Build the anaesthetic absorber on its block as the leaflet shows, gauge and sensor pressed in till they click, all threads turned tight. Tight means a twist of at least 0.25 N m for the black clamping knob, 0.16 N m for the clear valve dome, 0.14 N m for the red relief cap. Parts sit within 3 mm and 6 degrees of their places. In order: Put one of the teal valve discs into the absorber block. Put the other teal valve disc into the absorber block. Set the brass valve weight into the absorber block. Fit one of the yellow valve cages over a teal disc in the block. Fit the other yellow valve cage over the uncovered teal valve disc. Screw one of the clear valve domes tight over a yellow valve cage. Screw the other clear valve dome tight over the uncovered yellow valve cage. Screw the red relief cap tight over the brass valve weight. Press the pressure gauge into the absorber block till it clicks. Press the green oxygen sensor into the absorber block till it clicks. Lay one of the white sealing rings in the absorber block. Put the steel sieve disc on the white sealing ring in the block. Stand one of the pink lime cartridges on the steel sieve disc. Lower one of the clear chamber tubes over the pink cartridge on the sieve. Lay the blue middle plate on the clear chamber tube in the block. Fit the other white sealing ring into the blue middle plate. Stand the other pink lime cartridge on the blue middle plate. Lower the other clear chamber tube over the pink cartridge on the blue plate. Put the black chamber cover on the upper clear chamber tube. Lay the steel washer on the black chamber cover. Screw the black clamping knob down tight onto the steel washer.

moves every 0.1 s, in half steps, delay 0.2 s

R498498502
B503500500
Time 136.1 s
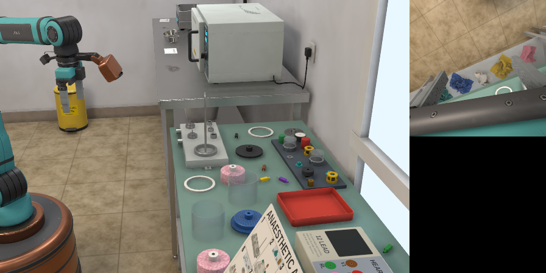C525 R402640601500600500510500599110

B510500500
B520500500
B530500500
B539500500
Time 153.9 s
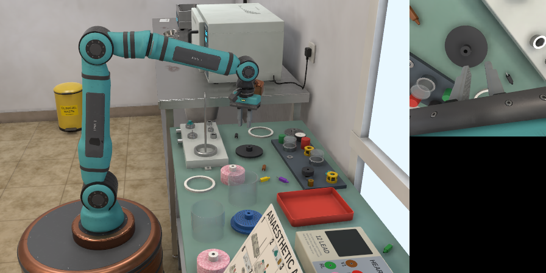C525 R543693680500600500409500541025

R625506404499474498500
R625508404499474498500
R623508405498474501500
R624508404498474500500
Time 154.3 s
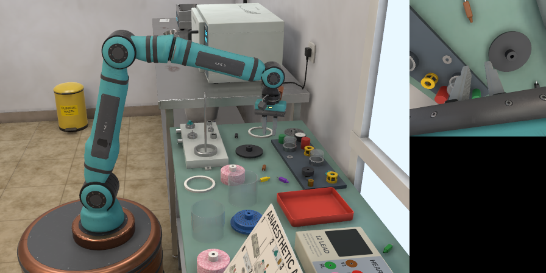C525 R569694661500600501403500524025

R623510406498474500500
R622510406500478498500
R620514410500480498500
R609518417500486498500
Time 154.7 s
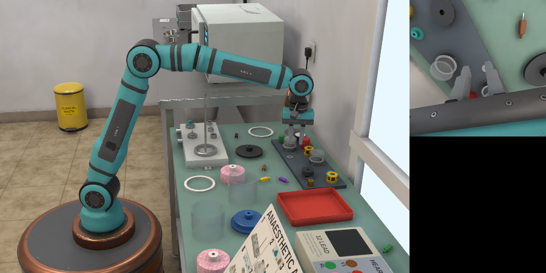C525 R591696645499600500400499508025

R597526427
R575536443498496498500
R556542458
R532542474
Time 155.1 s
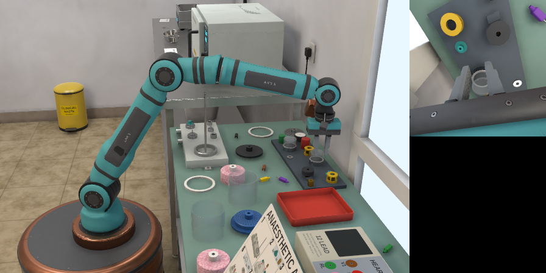C525 R609699632500600501400500500025

R516534486
R506522496
hold
R498500502
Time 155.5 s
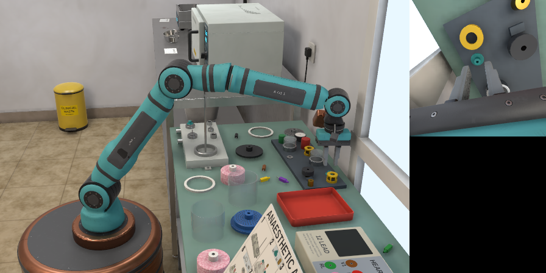C525 R617707625500600500400500500025

hold
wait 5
R500498502
hold
hold
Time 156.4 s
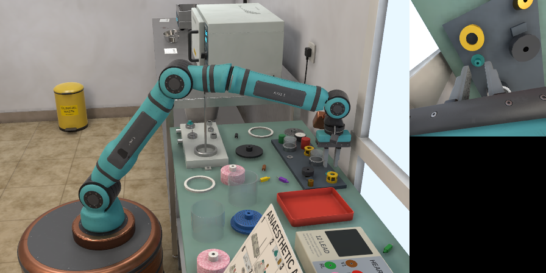C525 R617708625500600500400500500025

hold
R498514500
R496530500
R498538500
R498532500
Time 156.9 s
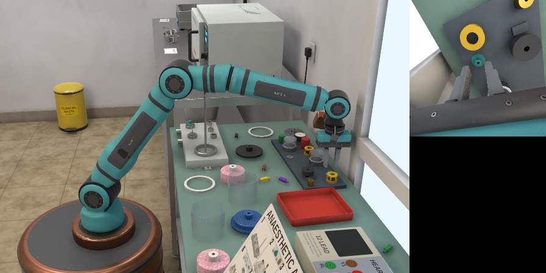C525 R617709626500600500400500500025

R498518500
hold
hold
hold
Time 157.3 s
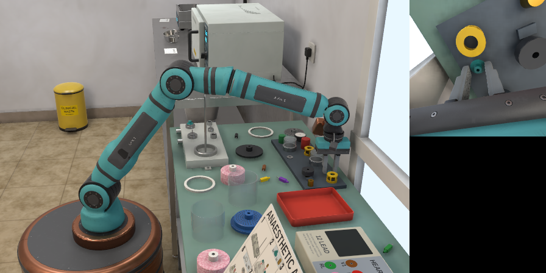C525 R617715625500600500400500500025

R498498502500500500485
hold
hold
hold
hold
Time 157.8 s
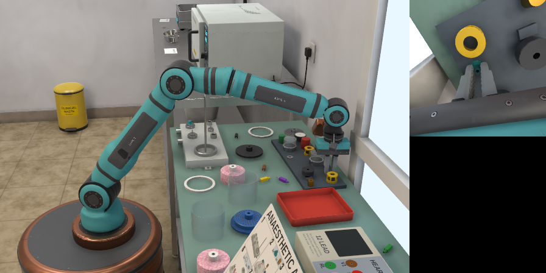C525 R617715625500600500400500500012

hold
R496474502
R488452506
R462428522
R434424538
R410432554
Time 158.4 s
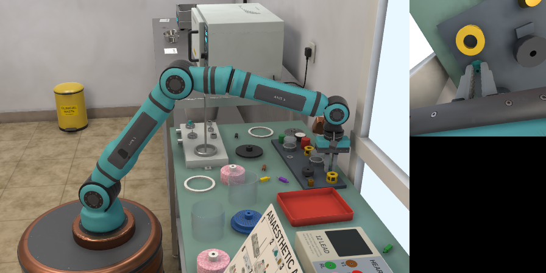C525 R617714626500600500400500500012

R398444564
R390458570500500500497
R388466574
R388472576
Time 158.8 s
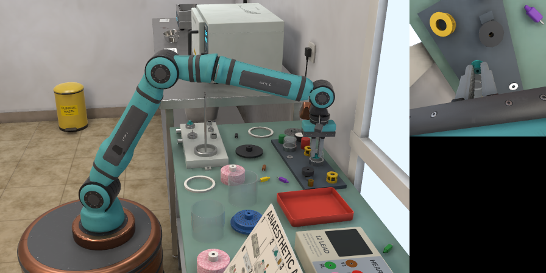C525 R603700634501600500400501500012

R388476578
R390480580
R390482582
R390484584
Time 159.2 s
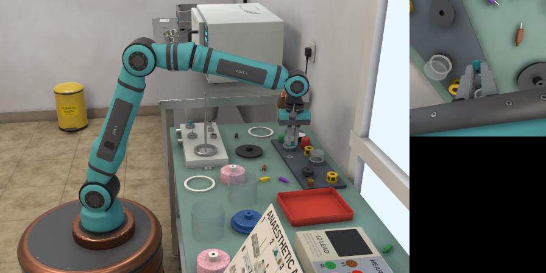C525 R583696647501600500400501500011

R392486584
R392488584
R394490586502502502500
R394490586
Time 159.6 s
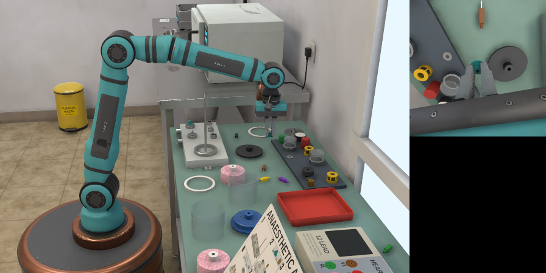C525 R564693662501600499400501500011

R392490584
R390490582
R386492579
R382492573
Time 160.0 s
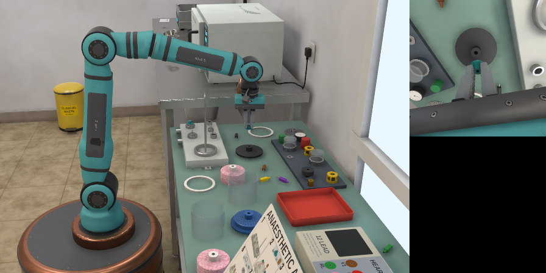C525 R547692675500600500400500500011

R378492563
R374492551
R370496539
R370502527
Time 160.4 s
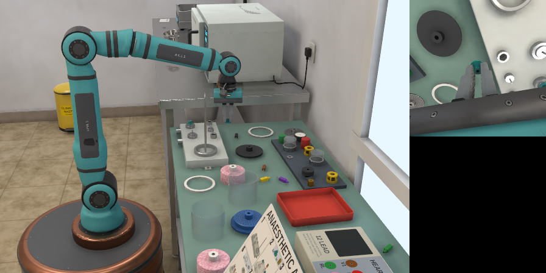C525 R524691691500600500400500500011

R374512517
R394528506
R420542500
R452546498
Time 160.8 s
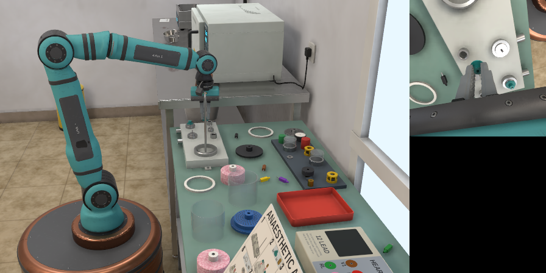C525 R502691696500600500400500500011

R476540500
R492524500
hold
R498500500
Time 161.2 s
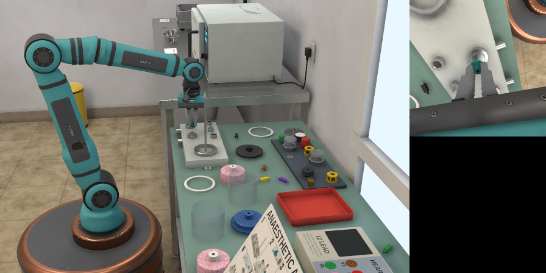C525 R491699696500600500400500500011

hold
hold
R498500500
R498504498
R498508498
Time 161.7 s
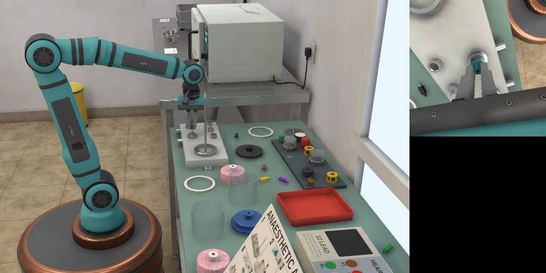C525 R491700696500600500400500500011

R498510498
R498512500
R498512500
R498512500
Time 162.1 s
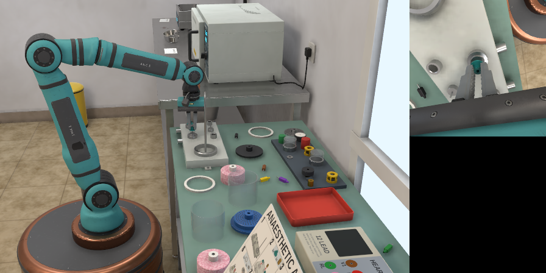C525 R491702696500600500400500500011

R498510500
R498510500
R498510500
R498508500
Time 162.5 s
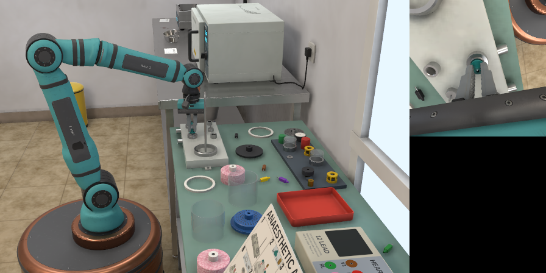C525 R491704696500600500400500500011

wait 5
R498500500
hold
R498502498
hold
hold
R498498500
hold
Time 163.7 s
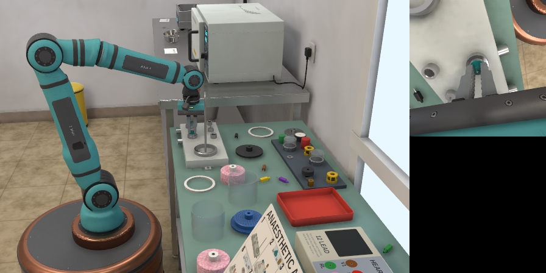C525 R491706696500600500400500500011

hold
hold
R498498500500500500523
R498500500
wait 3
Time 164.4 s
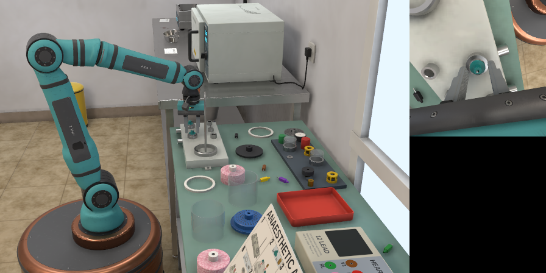C525 R491706696500600500400500500034

hold
R498492500
R498472498
R504446496
R516414490
R536392482
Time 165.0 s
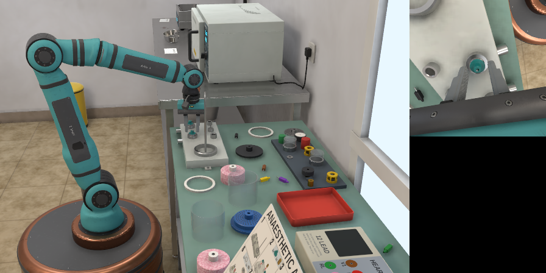C525 R491704696500600500400500500034

R560380466
R582386450
R600404434498502500500
R610430420
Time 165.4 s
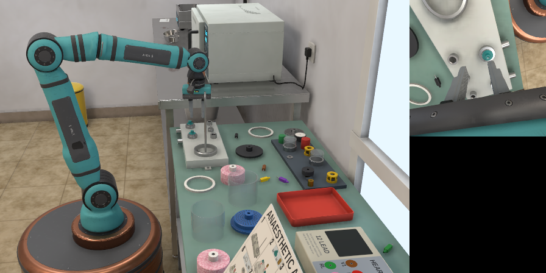C525 R498685692500600501400500500034

R618458407
R619484399
R621504395
R619518393
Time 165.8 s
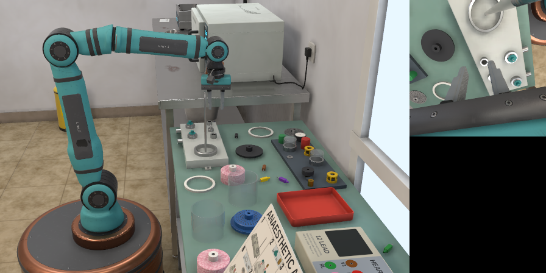C525 R518674678500600500400500501034

R617526391
R615532389
R615534389
R615536391
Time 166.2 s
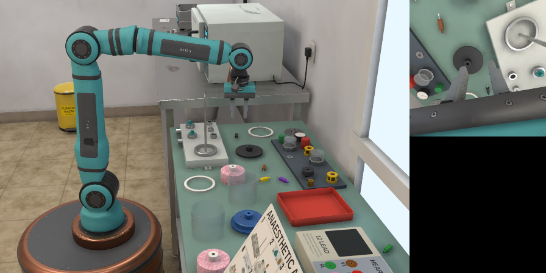C525 R539677660499600500400499501034

R615538391
R615540391
R613540391
R613542391
